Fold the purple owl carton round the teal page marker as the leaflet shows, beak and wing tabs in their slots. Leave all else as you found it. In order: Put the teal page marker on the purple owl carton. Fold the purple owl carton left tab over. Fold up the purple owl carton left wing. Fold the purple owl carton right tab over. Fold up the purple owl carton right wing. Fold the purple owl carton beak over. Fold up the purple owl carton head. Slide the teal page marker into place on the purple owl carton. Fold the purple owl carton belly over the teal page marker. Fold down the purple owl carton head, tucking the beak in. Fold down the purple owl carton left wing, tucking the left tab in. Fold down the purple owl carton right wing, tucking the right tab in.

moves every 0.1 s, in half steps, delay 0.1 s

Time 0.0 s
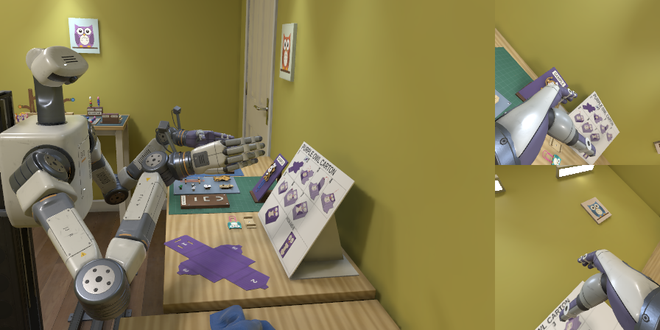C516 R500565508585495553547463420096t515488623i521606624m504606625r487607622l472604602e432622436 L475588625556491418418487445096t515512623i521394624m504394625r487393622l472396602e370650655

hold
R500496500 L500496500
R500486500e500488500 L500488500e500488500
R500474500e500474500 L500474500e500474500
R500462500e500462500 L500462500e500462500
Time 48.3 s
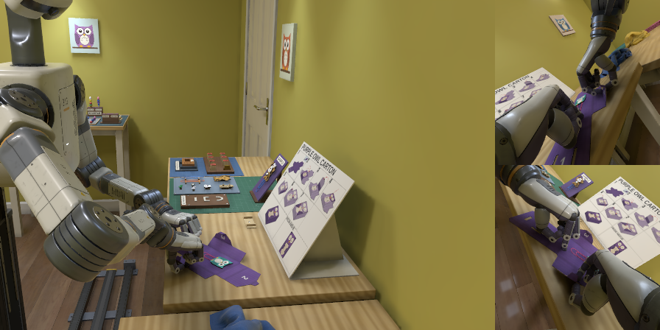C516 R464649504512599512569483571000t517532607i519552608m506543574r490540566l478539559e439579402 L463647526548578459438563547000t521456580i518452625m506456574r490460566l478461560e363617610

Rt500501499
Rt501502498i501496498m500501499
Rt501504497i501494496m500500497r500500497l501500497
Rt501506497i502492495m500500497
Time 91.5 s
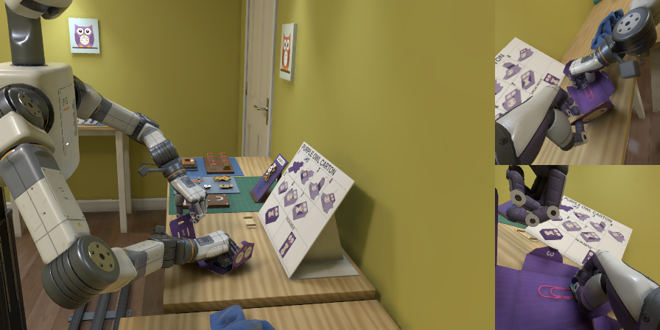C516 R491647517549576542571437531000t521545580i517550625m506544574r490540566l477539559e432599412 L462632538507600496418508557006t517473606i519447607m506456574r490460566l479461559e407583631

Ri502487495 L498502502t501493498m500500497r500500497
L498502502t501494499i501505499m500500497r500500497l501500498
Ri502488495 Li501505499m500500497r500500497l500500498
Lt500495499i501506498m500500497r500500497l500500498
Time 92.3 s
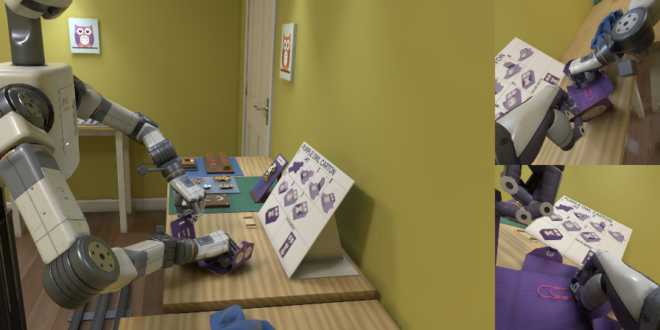C516 R491647517549576542571437531000t521545580i517549625m506544574r490540566l477539559e432599412 L461632538507600495418508557000t518465606i520451607m507456566r490460558l478460553e406582631

L513494492508500513500
Ri502488495 L524490486513500518500
L531488481515500520500m500499499r500499499l500499499
L535488478513500516500e564480459
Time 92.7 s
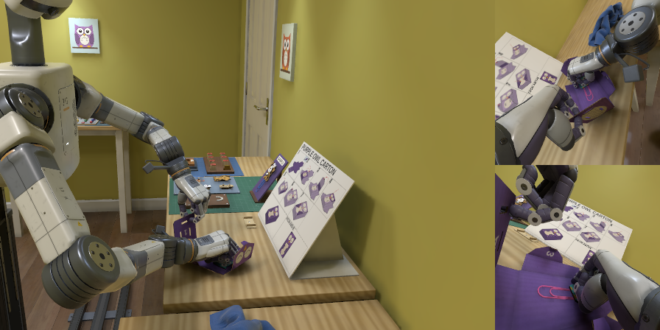C516 R491647517549576542571437531000t521545580i517548625m506544574r490540566l477539559e432599412 L464630536498600502418497557000t518465606i520452607m507456563r490459557l478459552e412581628

L534490476511500514500
L535494478508500513500r499498499
L537494478509500515500
L536494476508500513500
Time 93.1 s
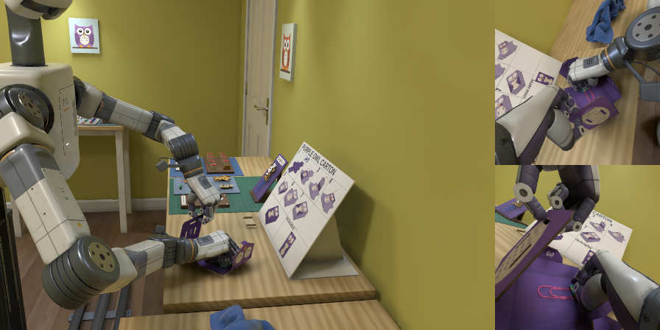C516 R491647517549576542571437531000t521545580i517548625m506544574r490540566l477539559e432599412 L470629532487599509419485557000t518465606i520452607m507455563r490458556l478458551e423578620

L534494476
Ri502488495 L531498481
L528500483
L526502484
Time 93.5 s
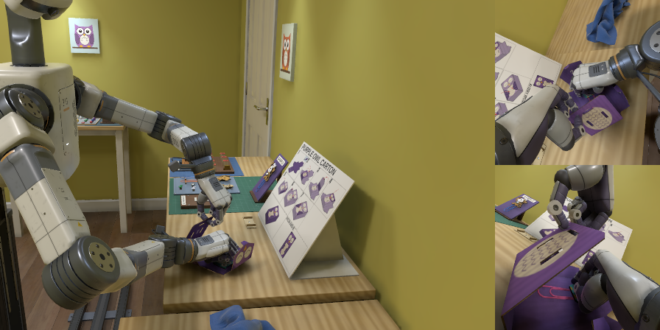C516 R491647517549576542571437531000t521545580i517548625m506544574r490540566l477539559e432599412 L476628528483598512420479556000t518465606i520451608m507455563r490457556l478458551e430576612

L522504486
L516506489
hold
hold
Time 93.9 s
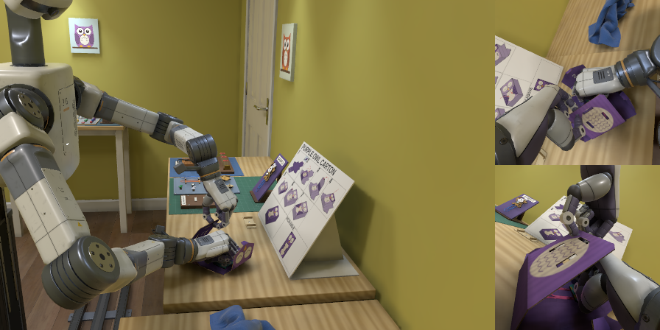C516 R491647517549576542571437531000t521545580i517548625m506544574r490540566l477539559e432599412 L480628525483598512420479556000t518465606i519451608m507455563r490457556l478458551e433577608

hold
Lt500497499i501505497
Lt500500501i500501500
Lt500502500i500498501
Lt500505501i499496501
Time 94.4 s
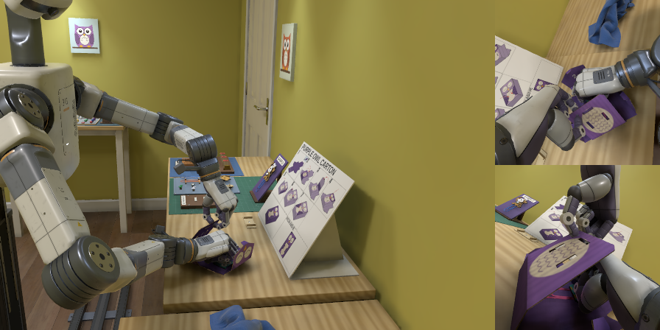C516 R491647517549576542571437531000t521545580i517548625m506544574r490540566l477539559e432599412 L480628525483598512420479556000t518465606i519450609m507455563r490457556l478458551e433577608

Lt499511499i498485499m500500502r500501502l500501501
Lt497516500i497479499m500501506r501503503l501502505
Lt498512500i498483499m500502508r500501505l500501503
Lt500507500i499492499m500501507r500501503l501501506
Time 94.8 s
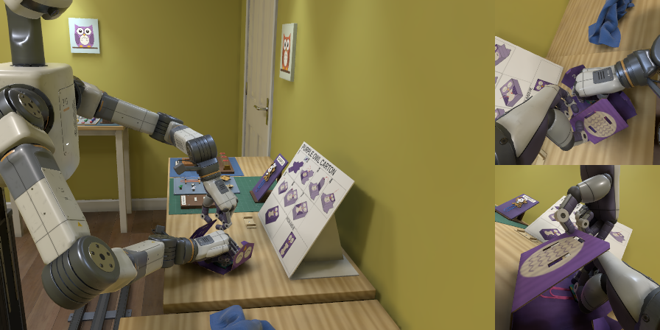C516 R491647517549576542571437531000t521545580i517548625m506544574r490540566l477539559e432599412 L480628525483598512420479556014t517476606i518437609m507456565r490458557l478459552e433577608

Lm499500506r500499505l501501504
Lr500501505
Lr500501505l500500502
Lr500500502l500500501
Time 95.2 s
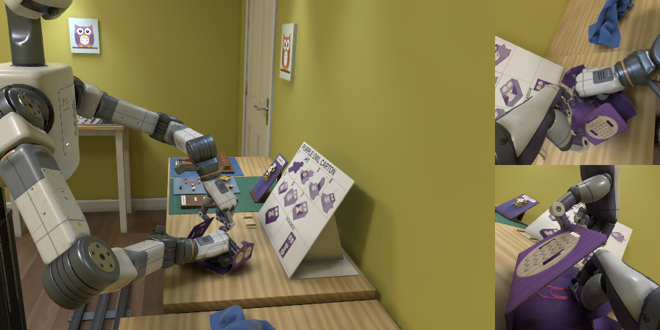C516 R491647517549576542571437531000t521545580i517548625m506544574r490540566l477539559e432599412 L480628525483598512420479556025t517483607i517429608m506457573r490459563l479461558e433577608

Lr500500501
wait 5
L493498505500500498500
L478492516495500493500
L464488526492500487500
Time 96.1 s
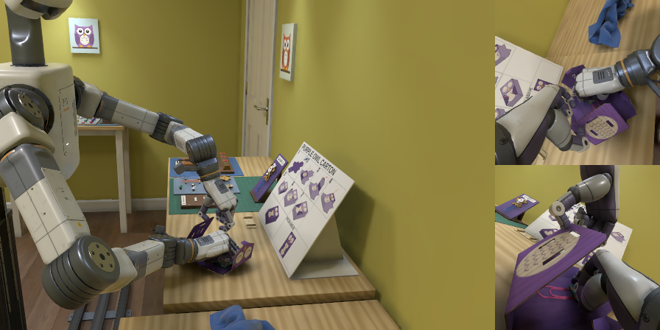C516 R491647517549576542571437531000t521545580i517548625m506544574r490540566l477539559e432599412 L480628525484598512420480556025t517483606i517429608m506457574r490460566l478461559e432577609

L453488534489500486500
L451494535490500488500t500498500
L453500534490500488500t500495500
L462502527492500489500t500495500
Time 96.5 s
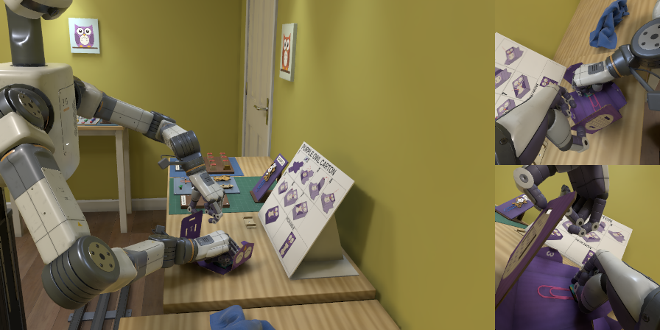C516 R491647517549576542571437531000t521545580i517548625m506544574r490540566l477539559e432599412 L471626531493600505418491557024t517483606i517429608m506457574r490460566l478461559e423578620

L473496519494500491500
L486486511495500495500e481490521
L495478505
R498508500 L500470500
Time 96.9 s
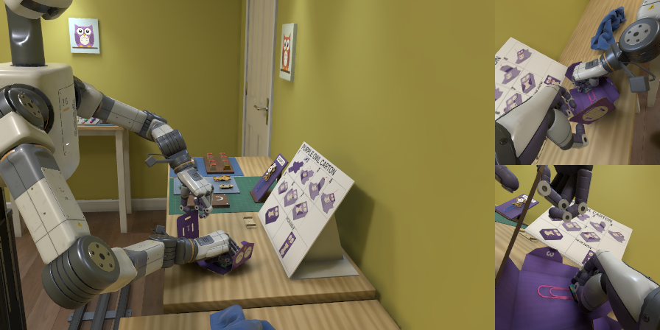C516 R491647517549576542571437531000t521545580i517548625m506544574r490540566l477539559e432599412 L465625535500600500418500557020t516478606i517429608m506457574r490460566l478461559e415579627

R503498504 L502468500
R503488506e512490500 L500474500500500498500
R503480504e514486498 L494488501497500492500
R500468502 L486494502492500489500
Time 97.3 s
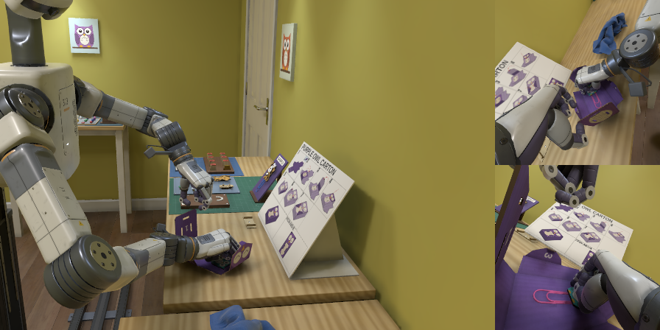C516 R491646517548577542572438531000t521544580i518541622m506544574r490540566l477539559e433598412 L465619535501600500418501557020t516478606i517429608m506457574r490460566l478461559e416576628

R500452500i499504502 L482496501490502488500
R500436500i499507503 L480494501489504484500
R502420500i499504502e519462483 L478494502487502482500
R512422488496494501500i499504501e524446474 L478496502485502482500
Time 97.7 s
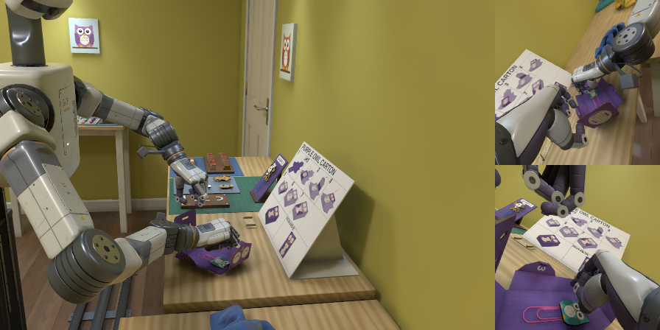C516 R491636518548577542572438532000t521544580i518544623m506544574r490540566l477539559e435594410 L462618535510599494419512558020t516478606i517429608m506457574r490460566l478461559e410577632

R530436471492484501500e521428458 L476496502485502480500
R543462454489476504500 L476496502486502480500
R553480444487470504500i500499500 L478496500489504482500
R551494445487472504500 L482496499489504486500
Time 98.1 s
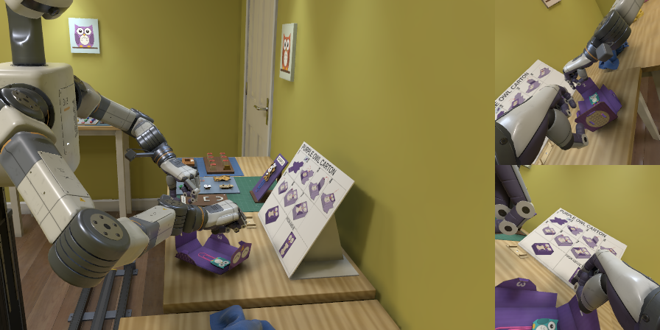C516 R496624512543580542569441541000t521545580i517547624m506544574r490540566l477539559e439581403 L458616536523596483423529557020t516478606i517429608m506457574r490460566l478461559e399580636

R548498449489474504500i500499500 L486498502490502488500
R538500461490480504500i500501500 L488498502492500489500
R526504473492486503500 L490498502494500491500
R513506484496492501500 L494498499495502495500
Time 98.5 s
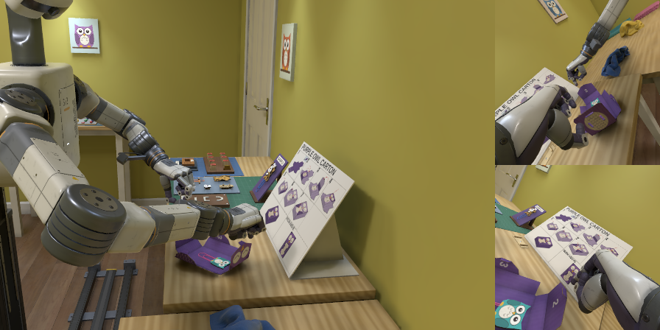C516 R506623502533584542562447558000t521545580i517547624m506544574r490540566l477539559e440569397 L455615536532592476427539556020t516478606i517429608m506457574r490460566l478461559e391582638

R507504493
L500500500
hold
hold
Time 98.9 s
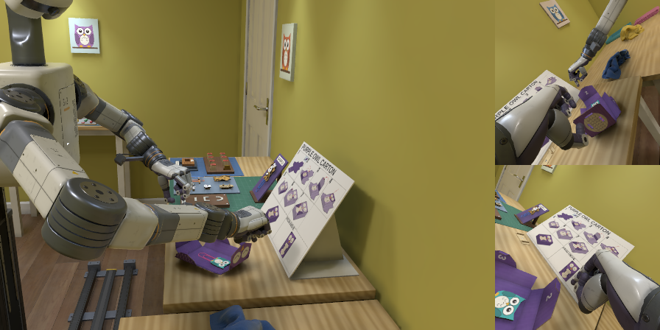C516 R508624500532585542560448561000t521544580i518546624m506544574r490540566l477539559e441567397 L454615535534591474428542555020t516478606i517429608m506457574r490460566l478461559e390582639

hold
hold
R498500500
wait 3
Lt504498501i500497502m500500502
Lt522487503i499482508m500501515r500501505l500500501
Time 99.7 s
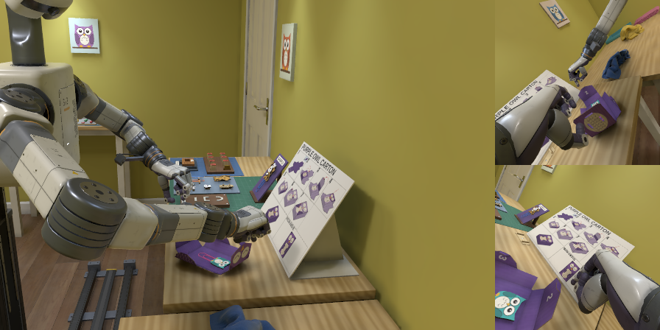C516 R507624500532585542560448561000t521544580i518546624m506544574r490540566l477539559e441567397 L454615535534591474428542555020t517478606i517429608m506457574r490460566l478461559e390582639

Lt542468497i502454505m498472545r498491535l500501514
Lt546450484i504438491m498419544r494449554l493479540
Lt528441471i507452485m499398516r493405532l482436538
Lt498445468i508476487m501421488r494405497l479422514
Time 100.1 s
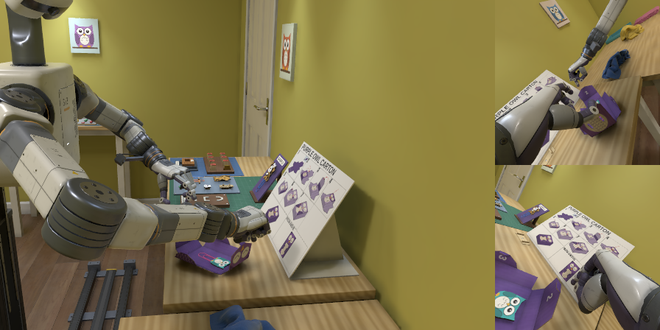C516 R507624500532585542560448561000t521544580i518546624m506544574r490540566l477539559e441567397 L454615535534591474428542555034t565441601i519374610m503408627r486436614l477454588e390582639

Lt489466479i507492493r498441477l486439489
Lt493488491i503500501m500492494r500483489l496476487
Lt497506506i495521517m499520511r500504504l500495496
Lt493521513i491554528m499567515r502546521l503521512
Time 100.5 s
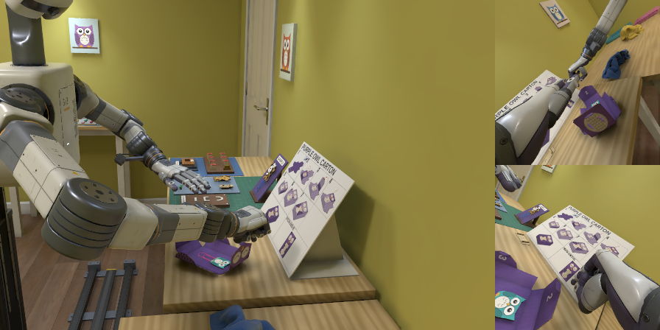C516 R507624500532585542560448561000t521544580i518546624m506544574r490540566l477539559e441567397 L454615535534591474428542555026t560398575i526361602m504353609r482357600l459382590e390582639

Lt482535513i492580521m501596483r505588502l511557510
Lt470544502i497570507m502578457r507590464l517575480
Lt470538493m502538456r506555446l515556461
Li501517496l510523461
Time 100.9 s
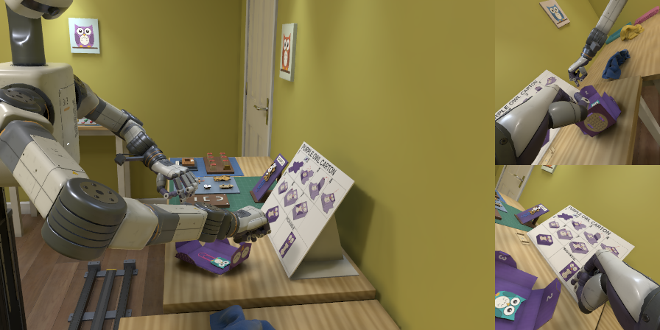C516 R507624500532585542560448561000t521544580i518546624m506544574r490540566l477539559e441567397 L454615535534591474428542555000t537437587i517443627m505453590r489454592l471453590e390582639

Lt490511496i500504499m501502493
Li500502499m501500495l501500493
R502502498 L498500500497498496500t498502499i500501500
R505502493 L496502501495496493500
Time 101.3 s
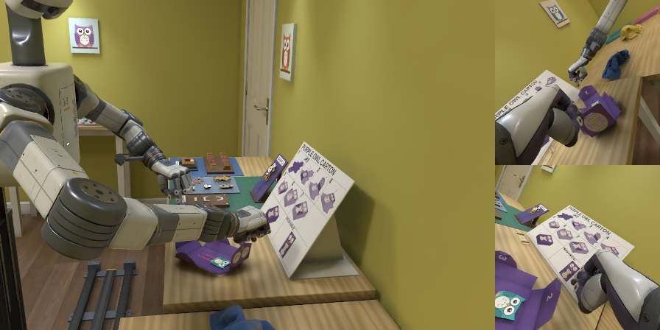C516 R507624500532585542560448561000t521544580i518546624m506544574r490540566l477539559e441567397 L454615535534591474428542555000t522454581i517451625m506457577r490459567l478462561e390582639

R504504489500500502500 L494502503492494487500i500501500
R501510492 L492502503487494482500i500501500
R495516497 L490502502484492476500
R490520504 L488506502484490474500
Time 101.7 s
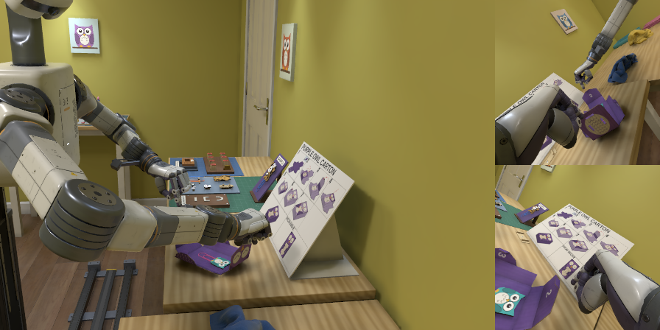C516 R508625498531585542560448561000t521544580i518546624m506544574r490540566l477539559e440567397 L453615536544584469431554549000t521456580i517453624m507456575r490459566l478462560e383586639

R489522506 L494522499484492478500
R489520508 L505548493489494486500e452550470
R491518506 L512562490
R493516505 L514556489499500496500
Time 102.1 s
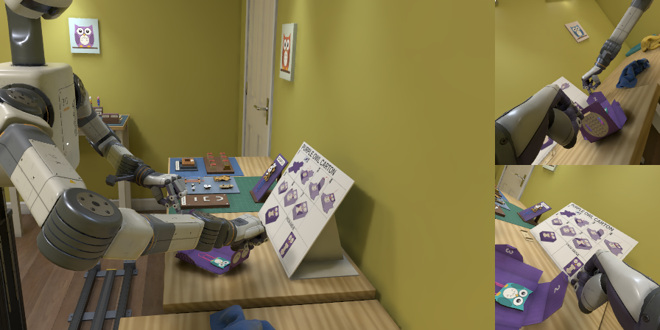C516 R505629500531585542560448561000t521544580i518546624m506544574r490540566l477539559e439572397 L453621535556575464436566540000t521456580i517453624m507456574r490459566l478462560e370595635

R489508508 L522536486500500498500
R476498516 L533514478
R471492521 L540500473
R475494518 L538500473
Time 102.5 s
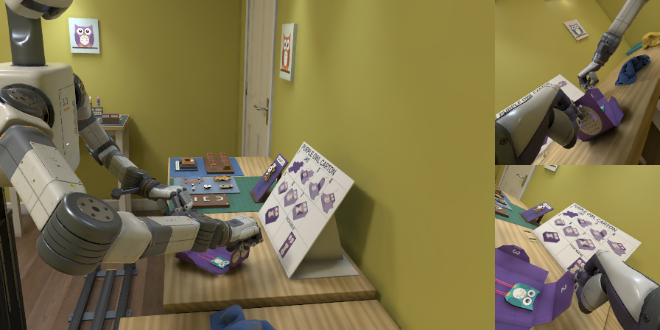C516 R502630502531585542560448561000t521544580i518546624m506544574r490540566l477539559e438574398 L459627531557574464437567540000t521456580i517453624m507456574r490459566l478462560e371602629

R478496516e507492503 L533504478
R478498514e507492503 L527508481
R478500514e505500505 L526508484
R476502516e501508504 L526512484
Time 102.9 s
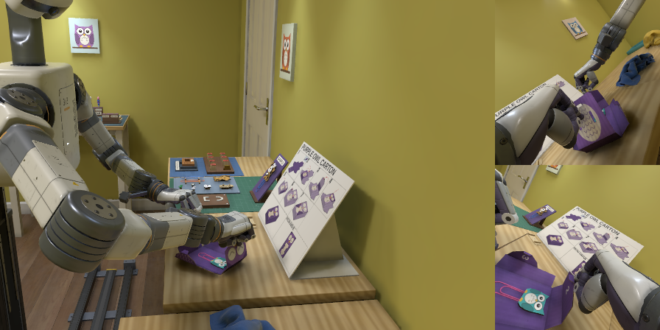C516 R497630505531585542560448561000t521544580i518546624m506544574r490540566l477539559e439573398 L465628527557574464437567540000t521456580i517453624m507456574r490459566l478462560e378605625

R478504516e499510504 L524514484
R478506516e499512506 L522518484
R478510516e499514506 L520520486
R480512514e499514506 L518520487
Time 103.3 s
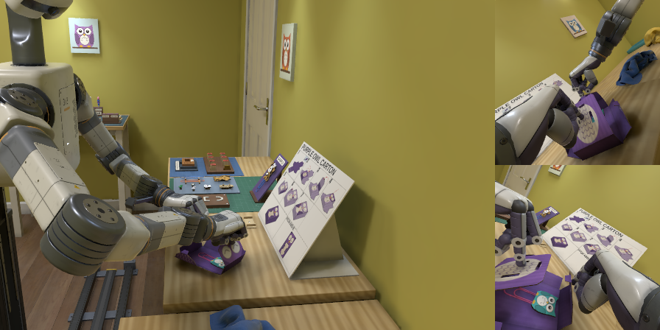C516 R493631509531585542560448561000t521544580i518546624m506544574r490540566l477539559e439574399 L470632523557574464437567540000t521456580i517453624m507456574r490459566l478462560e382607620

R480514514e497516507 L514522489
R480516514i499503501e497516507 L512524490i500498501
R484516513e497518507 L511526492
R486520511i499503501e495518507 L509524494
